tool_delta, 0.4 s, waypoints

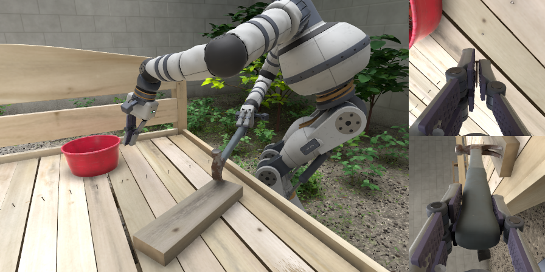R 139 314 967, -28 15 -95, 5 99 14, 32. L -235 289 802, -38 92 9, 85 38 -37, 4. Camera 470, 0 33 94, 100 1 0

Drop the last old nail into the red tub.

R503455516482500502490 L530411532517496488497
